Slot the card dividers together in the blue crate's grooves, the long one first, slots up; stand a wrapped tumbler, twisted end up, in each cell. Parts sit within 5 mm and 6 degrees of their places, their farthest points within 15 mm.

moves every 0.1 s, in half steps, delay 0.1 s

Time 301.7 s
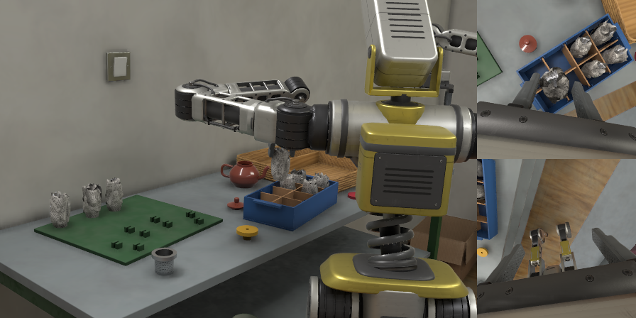C514 R627566661500600500600500492110e688524625 L538601680490590542598501522053e474556629

L568536523500516500500
L538542513500510500500
L513528504
L503508500
hold
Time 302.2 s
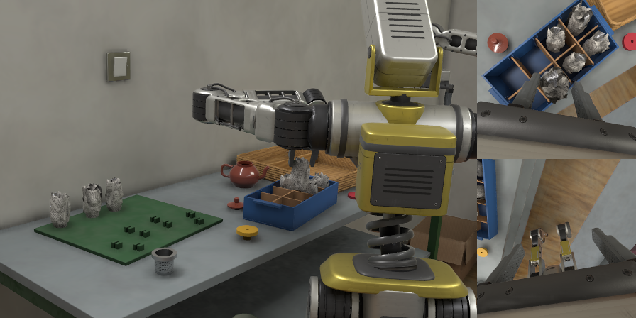C514 R627566661500600500600500492110e688524625 L550609684494591542599501512053e485559640

hold
L499520499
L497542497500500497500
L497560497
L499566499e503520500
L500560500e504520501
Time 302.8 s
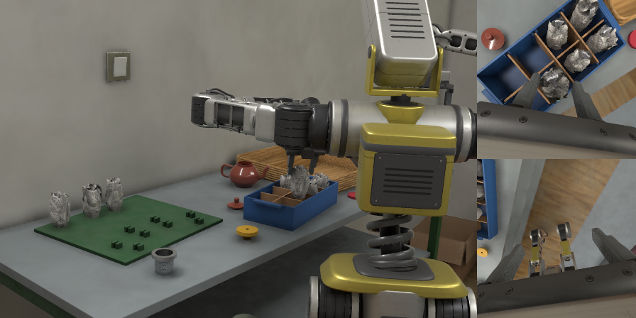C514 R627566661500600500600500492110e688524625 L550616684496591542599499512053e484563639

L500548500e503520500
L501536499
L501526499
L500512500
hold
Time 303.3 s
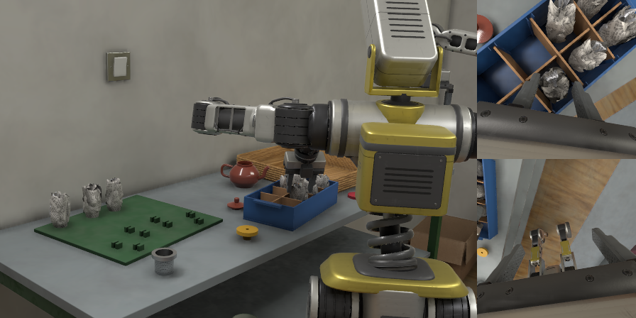C514 R627566661500600500600500492110e689524625 L550629684496591542599499512053e485568639

hold
L500502500499500501510
hold
hold
hold
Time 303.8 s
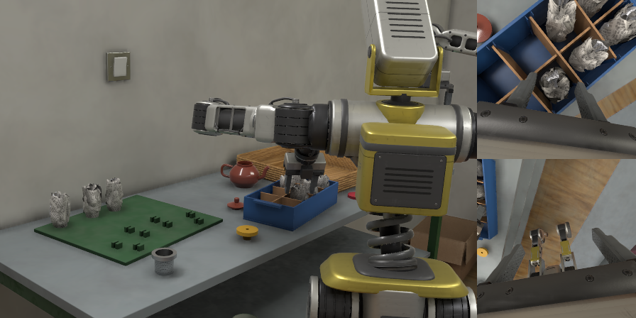C514 R627566661500600500600500492110e689524625 L550629684495591542599500512063e485568639

hold
L500500500
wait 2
L500478500
L497452500
L489426500500496500500
L473418498500492500511
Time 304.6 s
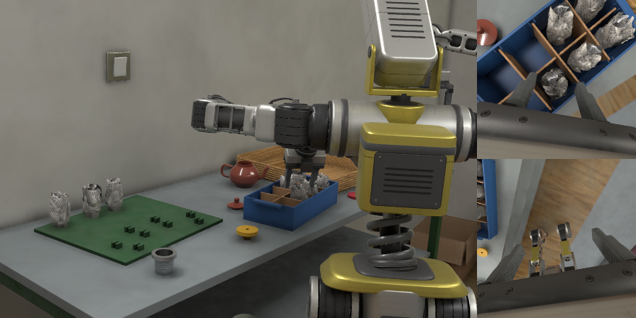C514 R627566661500600500600500492110e689524625 L550622684495591542599500512063e484566639

L442436498500482500500
L411462498500474500500
L393484496500470500500e447488437
L391496495500468500500e452492435
L391502495500468500500e458498435
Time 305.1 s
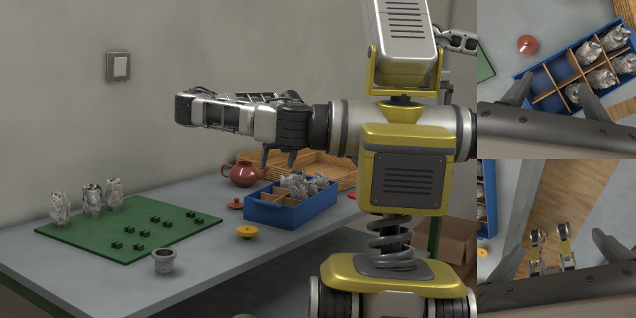C514 R627566661500600500600500492110e689524625 L529610683487591540595499532074e474560629

L391502495500468500500e465500436
L391502495500468500500e471500439
L391502495499468501500
L391502495499468501500
L393500494501466501500
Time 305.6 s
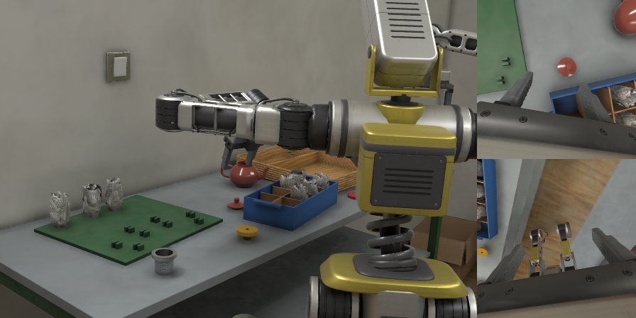C514 R627566661500600500600500492110e689524625 L500611682476591534581499559074e465560611

L393500494501468501500
L393500494500468500500
L391500495500468500500
L393502494500468500500
L393502494499468501500
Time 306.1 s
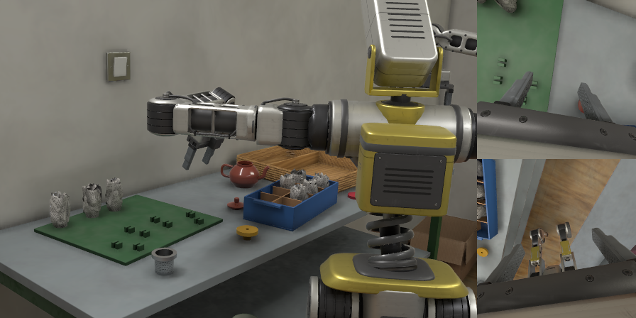C514 R627566661500600500600500492110e689524625 L470611680467591525559499581074e461560600

L393500494500468503500
L393500494501468501500
L394500492500468500500
L395502494500468500500
L394504495501468501500
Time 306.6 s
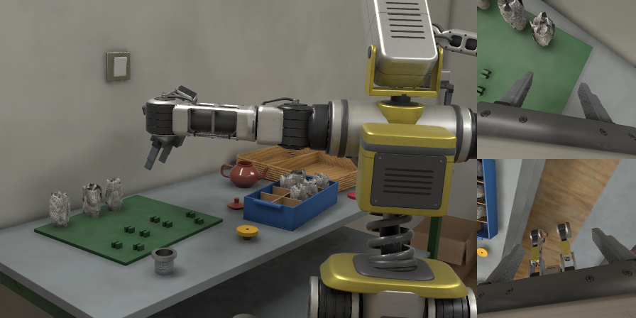C514 R627566661500600500600500492110e689524625 L441611679461591514533500595074e461560598

L394506495501468501500
L401510494499470501500
L424516497499478501500e508498537
L448518498501484501500
L473510501
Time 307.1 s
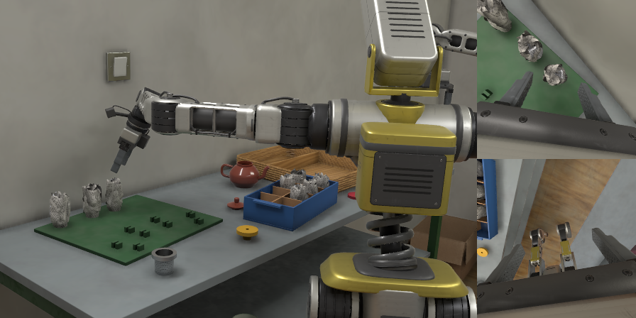C514 R627566661500600500600500492110e689524625 L417614677458591503507500600074e463561606

hold
hold
hold
L499516501499500501500
L497534503
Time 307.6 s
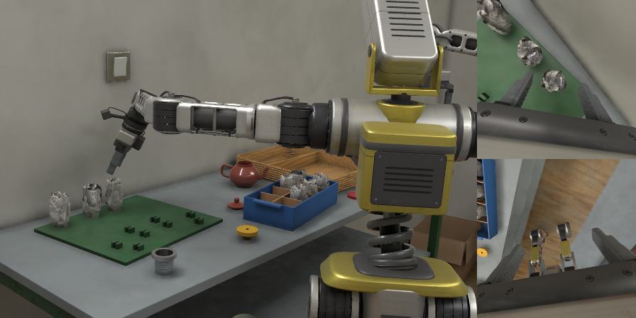C514 R627566661500600500600500492110e689524625 L414615677458591503505499600074e464561608

L499542501
L499542499
L500538500
L500534500
L500520500
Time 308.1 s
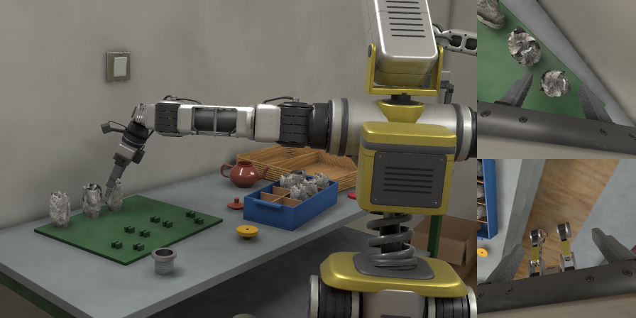C514 R627566661500600500600500492110e689524625 L414626677458591502505500600074e464563610

hold
hold
L501500501500500500474
hold
L500500500
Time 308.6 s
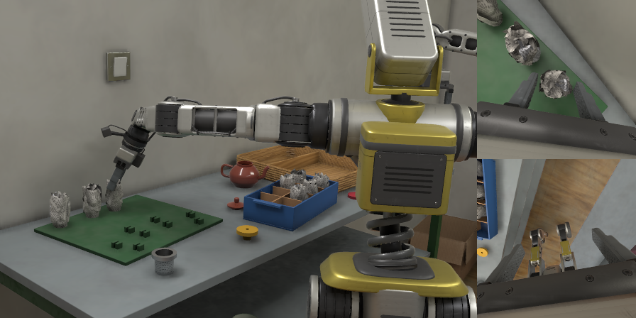C514 R627566661500600500600500492110e689524625 L414628677457590502505500600053e465564611

hold
hold
L500500500500500500494
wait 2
L500478500
L501452499
L510424501500502500500
L524410504500506500500
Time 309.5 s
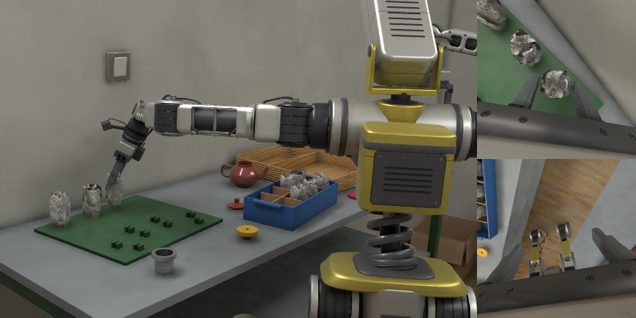C514 R627566661500600500600500492110e689524625 L414621677458590502505500600053e464562610

L547416507499510501500
L572432510499516501500
L590454512500520500500
L599472515500524500500
L605488515499524499500
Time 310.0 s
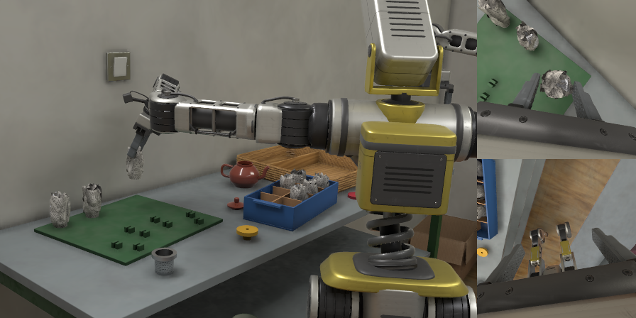C514 R627566661500600500600500492110e689524625 L432603680457590508519500598053e462559604

L606498516499524499500
L607504518500524497500
L609506516500526497500
L607506515500526500500
Re499500499 L607504515500524500500e508494526
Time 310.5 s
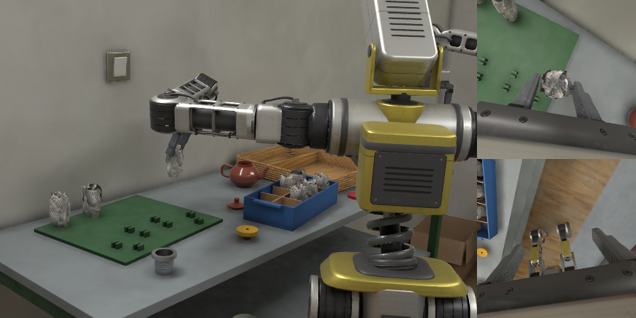C514 R627566661500600500600500492110e689524625 L460602684461590517541500591053e462559604

L607504515500524500500
L606502516500524500500
L606504514499524499500
L607502515499524499500
L606502516500526500500
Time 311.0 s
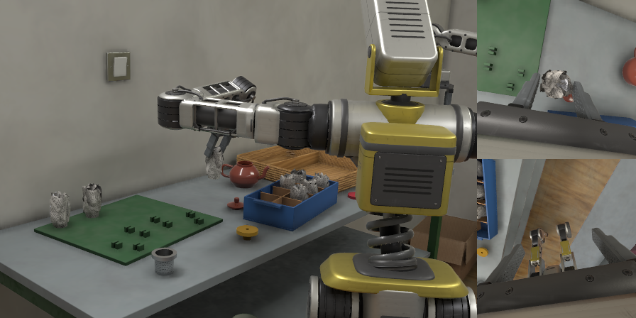C514 R627566661500600500600500492110e688524625 L489603688466590525561501580053e466558614

L606504516500526500500e531494554
L606504514500524500500e532494555
L606504514501524499500e538496555
L606510514499524499500e542500557
L600512513500524500500e546500556
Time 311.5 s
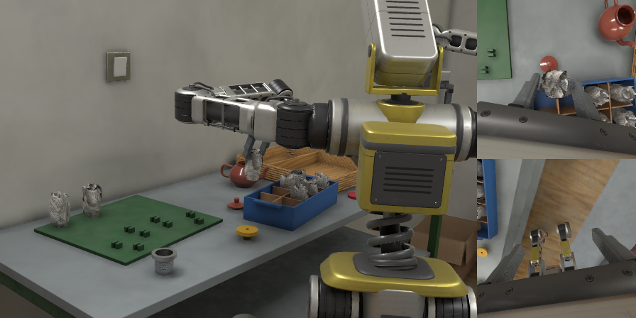C514 R627566661500600500600500492110e689524625 L518605691472590533577501563053e474558629

L581516511500518500500
L555518507501512499500
L527514504
L507504501500502500500
hold
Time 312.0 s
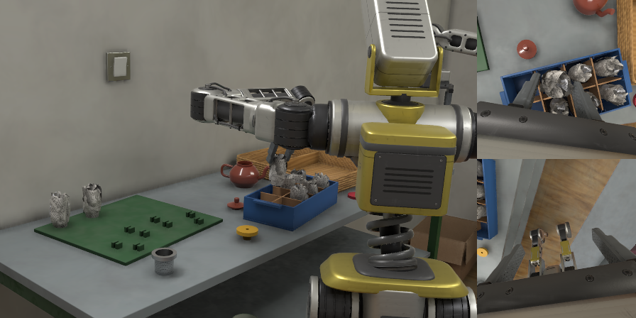C514 R627566661500600500600500492110e688524625 L534609694477590536584500554053e483559639

hold
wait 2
L500520500
L500542500500500497500
L500560500
L497566500
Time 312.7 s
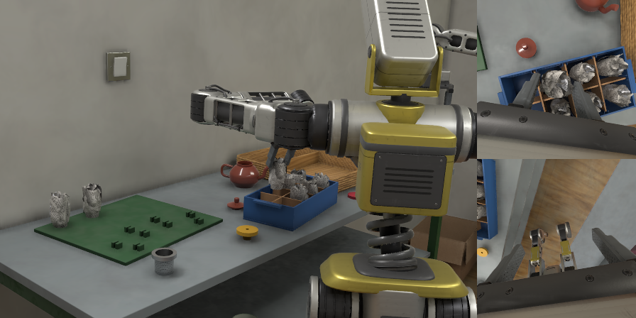C514 R627566661500600500600500492110e688524625 L534613694477591536585500553053e483561639

L500560500
L500548500
L500536500
L501526499
L501512499
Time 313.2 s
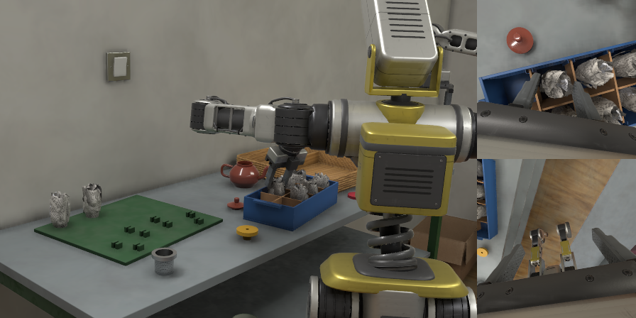C514 R627566661500600500600500492110e688524625 L533628694478591536584500554053e484567638

hold
hold
L500502500499500501510
hold
hold
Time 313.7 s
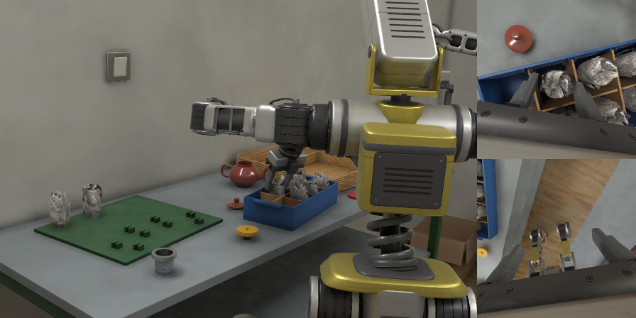C514 R627566661500600500600500492110e688524625 L533629694477591536585500553063e484568639

hold
L500476500
L497452500
L489428497e485462490
L475416494500498500511
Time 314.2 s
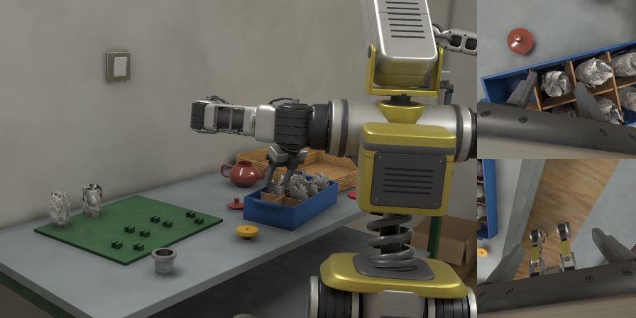C514 R627566661500600500600500492110e688524625 L533624694477591536585500553063e483566639

L442434487500494500500
L414464481499492499500
L398486477499490499500
L397496475500490500500
L396502474501490501500
